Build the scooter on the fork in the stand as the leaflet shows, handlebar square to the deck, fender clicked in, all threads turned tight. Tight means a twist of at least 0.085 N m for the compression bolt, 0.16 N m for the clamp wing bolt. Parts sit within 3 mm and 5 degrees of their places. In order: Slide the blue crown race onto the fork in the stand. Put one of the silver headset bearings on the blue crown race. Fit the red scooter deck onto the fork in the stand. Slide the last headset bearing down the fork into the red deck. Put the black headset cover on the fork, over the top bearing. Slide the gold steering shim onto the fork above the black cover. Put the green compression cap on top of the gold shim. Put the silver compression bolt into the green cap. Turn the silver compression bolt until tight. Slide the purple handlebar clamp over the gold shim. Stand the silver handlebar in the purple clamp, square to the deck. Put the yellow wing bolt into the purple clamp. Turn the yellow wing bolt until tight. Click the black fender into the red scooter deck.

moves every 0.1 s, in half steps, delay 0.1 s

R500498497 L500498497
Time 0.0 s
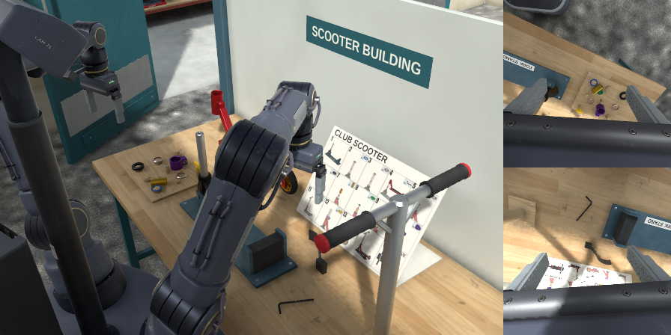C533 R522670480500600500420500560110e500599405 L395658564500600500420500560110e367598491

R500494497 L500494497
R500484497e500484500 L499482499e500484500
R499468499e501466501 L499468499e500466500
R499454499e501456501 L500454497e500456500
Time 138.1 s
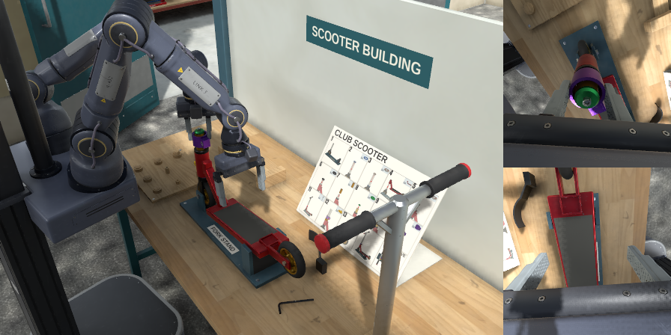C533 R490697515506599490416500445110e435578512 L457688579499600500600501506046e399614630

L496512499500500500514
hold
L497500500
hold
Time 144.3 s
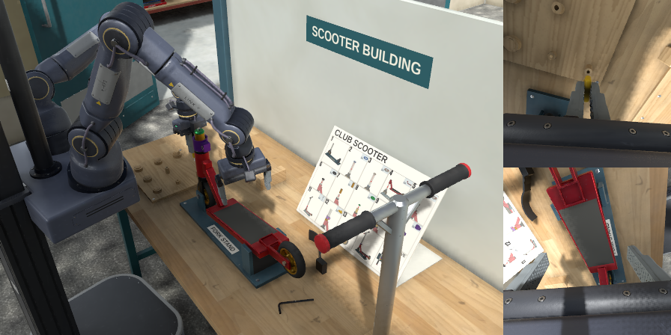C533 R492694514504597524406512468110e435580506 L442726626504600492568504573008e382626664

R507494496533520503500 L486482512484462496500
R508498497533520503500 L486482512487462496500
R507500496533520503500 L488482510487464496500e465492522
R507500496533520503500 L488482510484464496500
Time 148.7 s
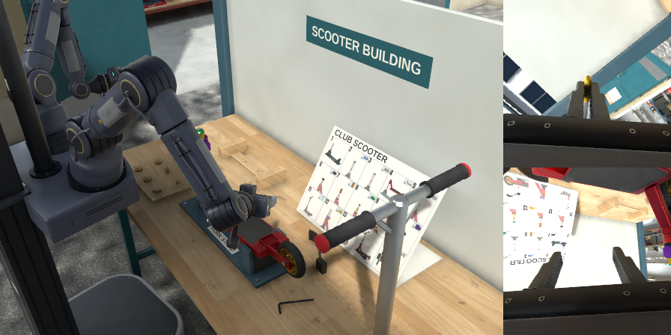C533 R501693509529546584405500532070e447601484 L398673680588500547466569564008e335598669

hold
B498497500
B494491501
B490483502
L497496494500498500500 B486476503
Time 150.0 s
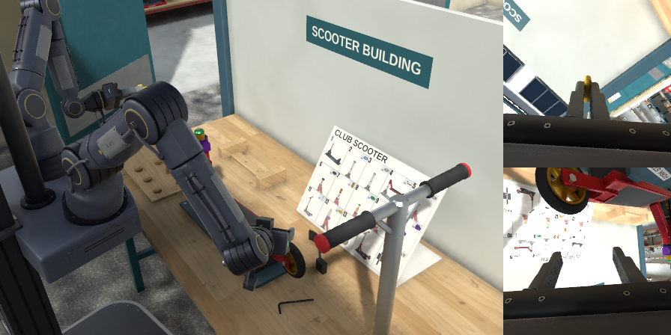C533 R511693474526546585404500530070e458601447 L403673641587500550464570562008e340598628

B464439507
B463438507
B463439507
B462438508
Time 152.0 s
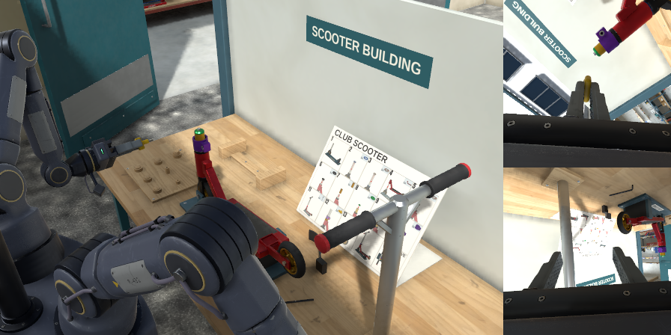C533 R538693391520546586403500523070e488601361 L419673551583500556460570560008e358598534

hold
hold
R506496511 L510500504
R518496525 L526500511
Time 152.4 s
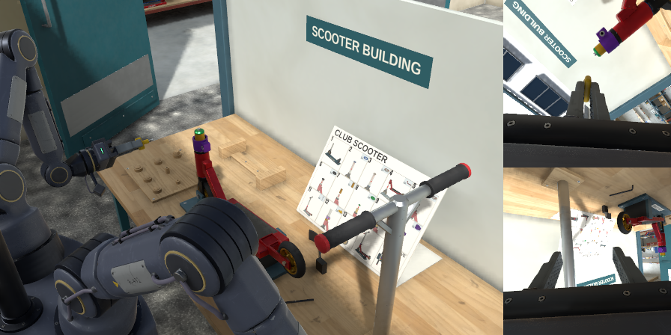C533 R539693391520546586403500523070e488601361 L419673551583500556460569560008e358598534

R538492547 L547502520
R551492565 L560506527500502500500
R560490576 L553504523
R561488581 L536502515
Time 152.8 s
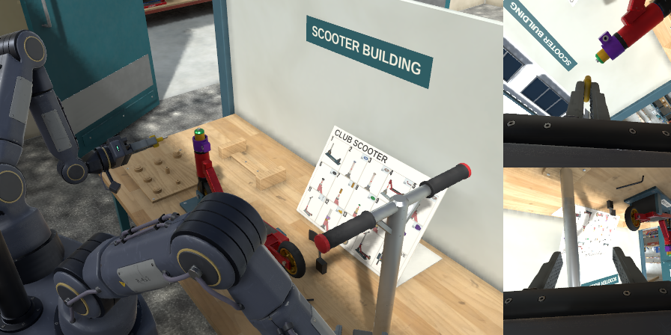C533 R548692402520546587403500523070e490602364 L430674555583500555460569560008e363599534

R558488575 L514500505
R554488571501502499500
R541492556
R525494535
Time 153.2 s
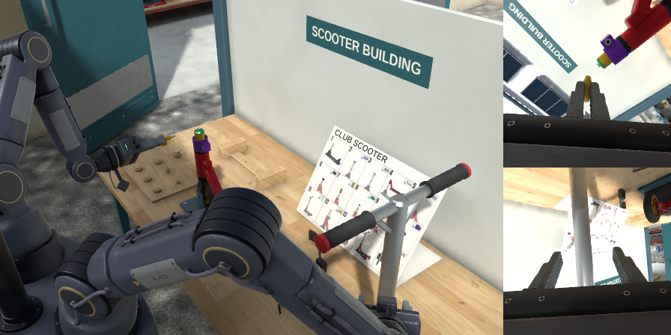C533 R560690418521545587403500523070e496604370 L434674557583500555460569560008e365600534

R512496514
R502496504
hold
hold
R499502507
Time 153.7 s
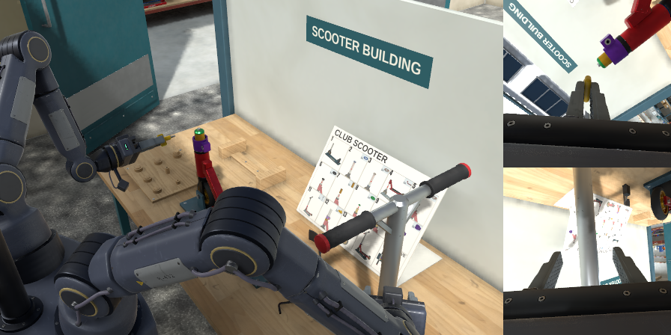C533 R563690421521545587403500523070e497605371 L433674557583500555460569560008e365599534

R502508516
R505514530
R507520542
R508522549
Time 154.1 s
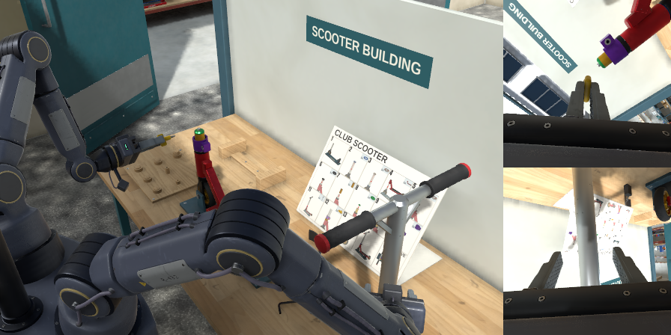C533 R564692426521545587403500523070e499607372 L433674557583500555460569560008e365599534

R510524548
R508522544500500500500
R507520539
R505512530
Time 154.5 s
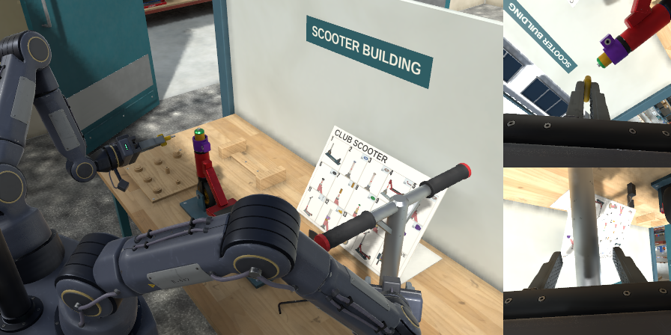C533 R566698436521545587403500523070e503611376 L434674557583500555460569560008e365599534

R502508518
R500502508
hold
hold
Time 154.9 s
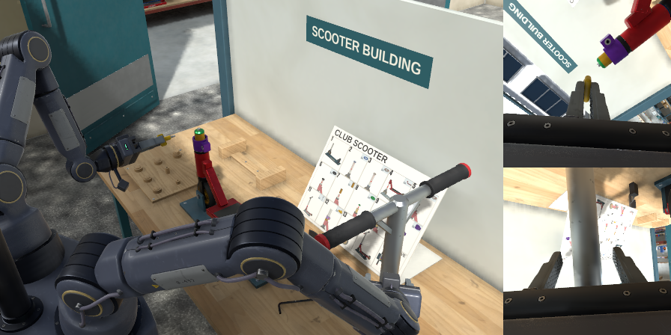C533 R567699439521545587403500523070e505614377 L434674557583500555460569560008e365599534

R497496500500500500460
R497498500500500500460
R496498499500500500460
R497498497500500500460
R499496499500500500460
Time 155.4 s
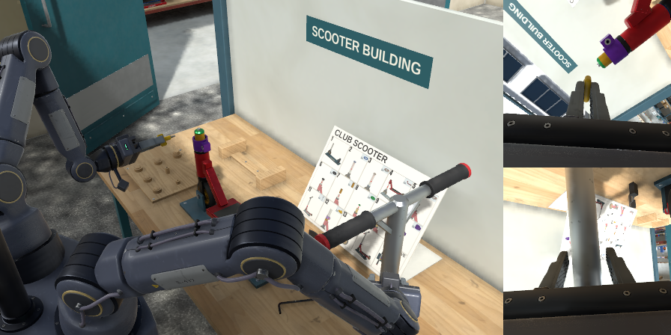C533 R567699439521545587403500523044e505614377 L434674557583500555460569560008e365599534

R499498499500500500463
R497498500
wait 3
R497484500 L497498500463500475500
R497468500 L497498500424500449500
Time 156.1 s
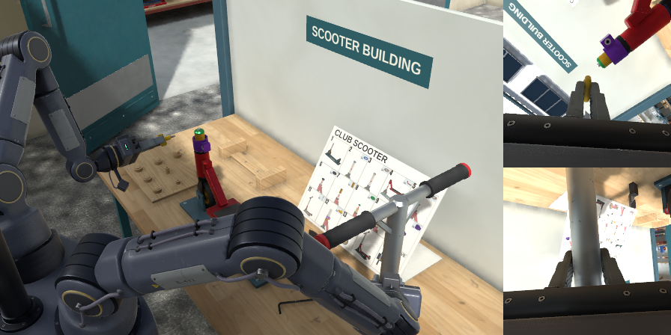C533 R567699439521545587403500523035e505614377 L434674557583500555462572558008e365599534

R499438501 L496498499409500438500
R496416502 L496500499409500438500
R494404503 L497500500408502437500e463518512
R489408509 L497498500408502437500
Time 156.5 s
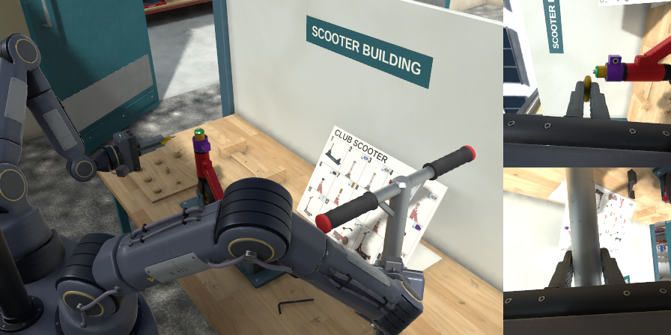C533 R567687440521546586403499524035e501606378 L434674557583500556501600498008e356603537

R474422530 L497498500409500438500
R456434552 L497498500411500440500
R442442569 L497500500408500437500
R434446578 L496500499408500437500
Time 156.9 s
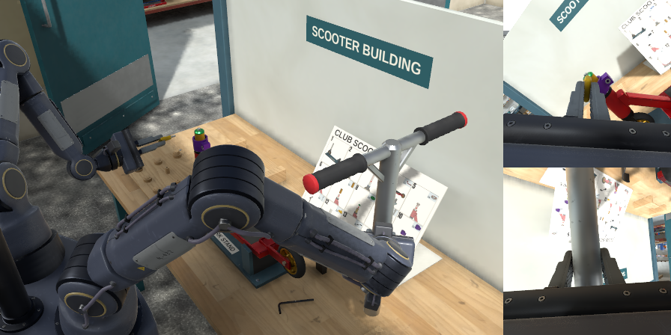C533 R561672448521546586403499524035e492595380 L434674557583500555541567438008e348607539

R433452579501498499500 L496498499409500438500
R431450581 L499498499407502438500e455532507
R434452578 L497500500409502438500e445548508
R433452579 L497500497415500444500e421580507
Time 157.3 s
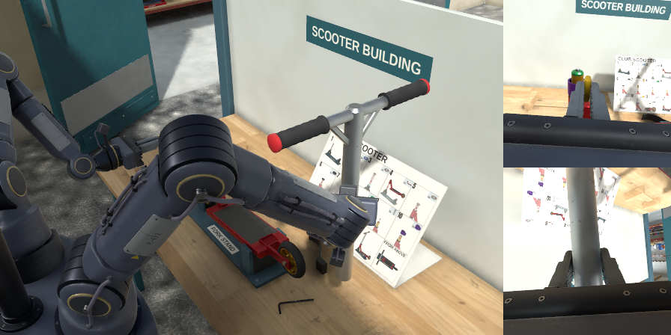C533 R547662465521546586403500523035e483586384 L434674557583500555555492417008e338614541

R433452579 L496498499448500464500
R431450581 L496496499480500486500e470532499
R437452578
R435452579 L499500499500500500500
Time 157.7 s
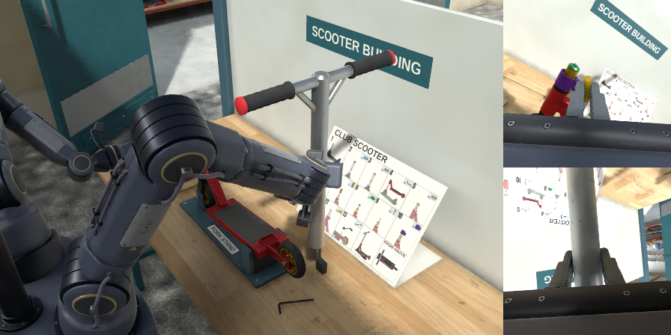C533 R533653483521546586403500523035e476580387 L433674557583500555549455426008e326625542

R431450581
R432452577
R433450579
R434452581 L500498497
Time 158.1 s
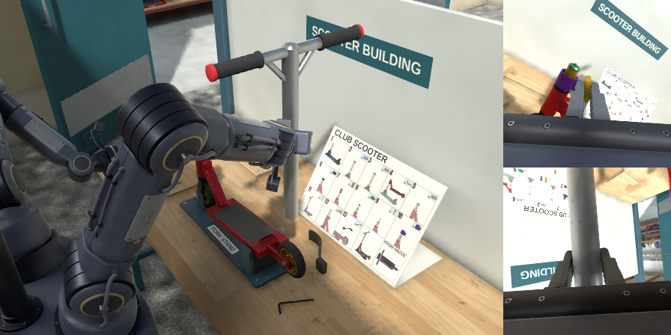C533 R519644500521546586403500523035e473578390 L433674557583500555549455426008e326626542

R434456584
R431460584
R431466584
R430470585
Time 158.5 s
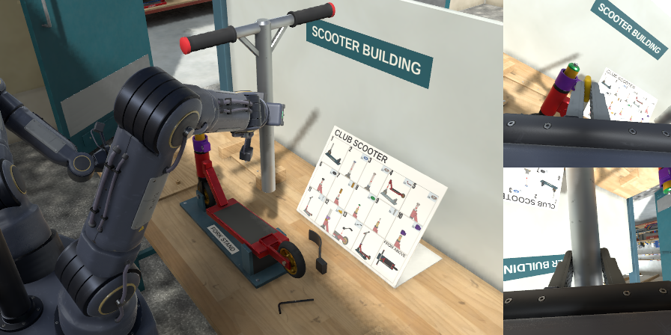C533 R506636518520546586403500523035e470575399 L433674557583500555549455426008e326626542

R433470585
R430470585
R427470588
R427470588e423500584
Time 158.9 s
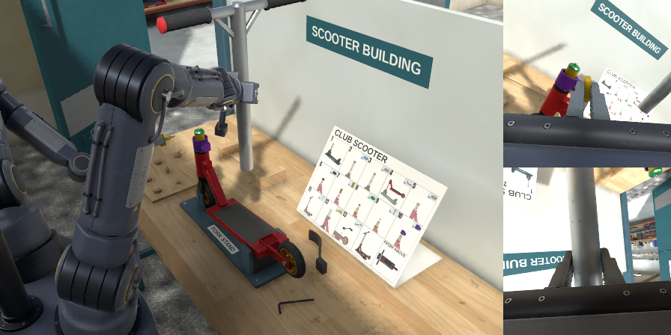C533 R492632537520546586403499523035e460572416 L433674557583500555549455426008e326626542

R427470585e420506581
R428470584e417514578
R431472584e417524578
R430474585e417534578 L500498497
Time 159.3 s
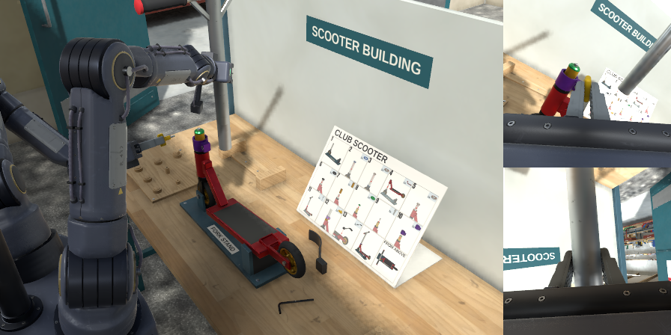C533 R477626556520546586403499523035e442573433 L433674557583500555549455426008e326626542

R434476581e428542572
R438480576e438548568
R448490569e453548563
R455496562e465548557
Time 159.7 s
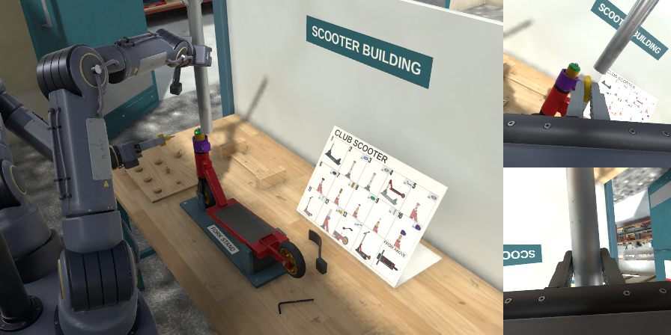C533 R463623574520546586403500523035e425582449 L433674557583500555549455426008e326626542

R471498542e481536540
R482498524e492524526
R495496509e497512514
R499498499e502504507
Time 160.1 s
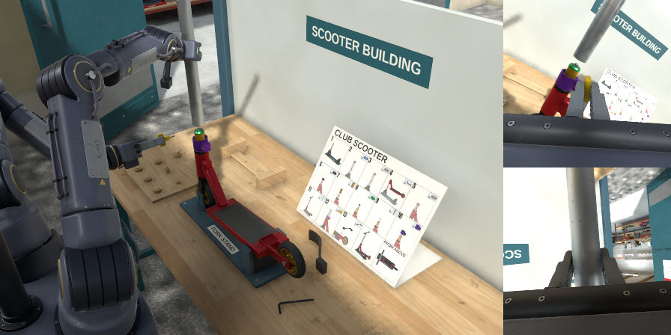C533 R457623583520546587403500523035e419590458 L433674557583500555549455426008e326626542

Re503502503
hold
hold
hold
R503494494 L501498496
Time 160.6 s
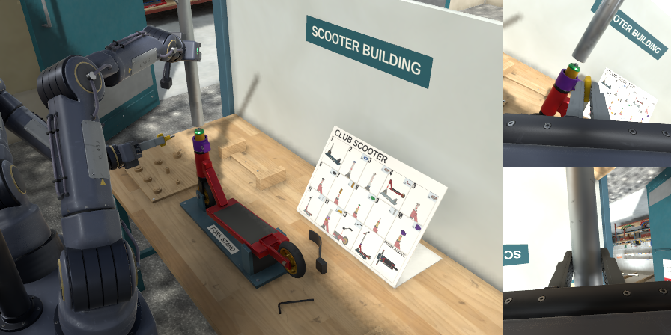C533 R457623583520545587403500523035e419590458 L433674557583500555549455426008e326626542

R503494491 L503498494
hold
hold
hold
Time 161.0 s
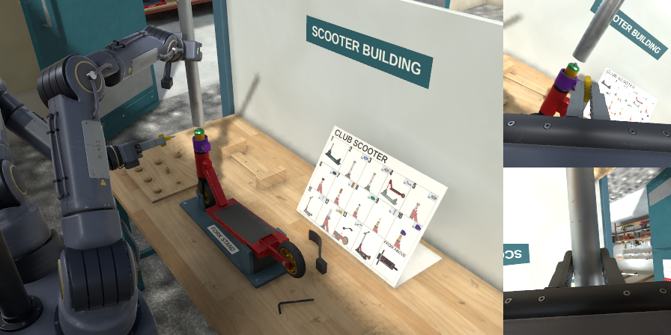C533 R458623583520545587403500523035e419590458 L434674557583500555549455426008e326626542

R500500497
R501502496
R501510496
R500514494
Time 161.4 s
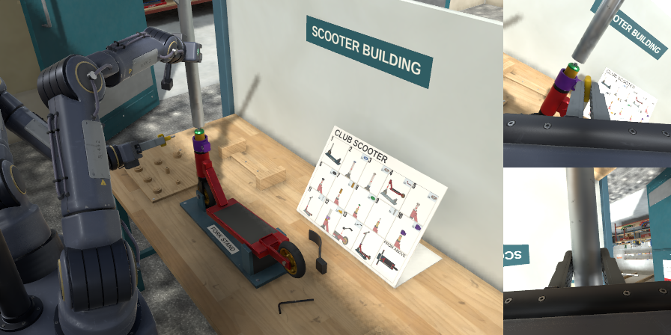C533 R458624583520545587403500523035e419590458 L434674557583500555549455426008e326626542

R500520494
R498522496
R501526496500502500500
R501528496
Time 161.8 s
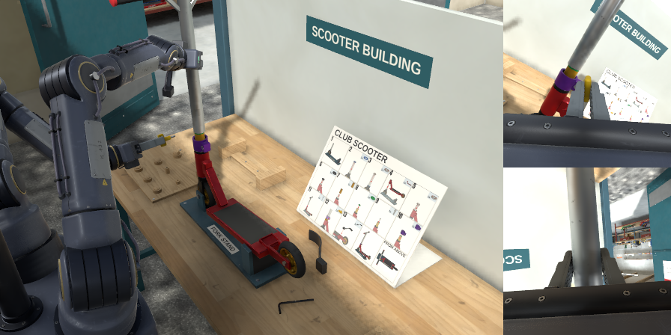C533 R458630583520546587403500523035e420590458 L434674557583500555549455426008e326626542

R498526496
R500518494
R501510496
R501506496
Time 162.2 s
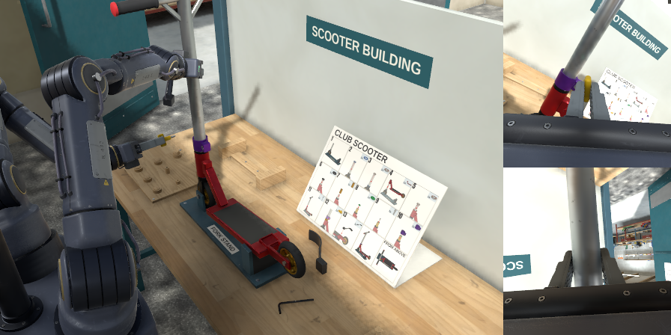C533 R458635583521545587403500524035e420591459 L434674557583500555549455426008e326626542

hold
hold
hold
R500488494
R500482494
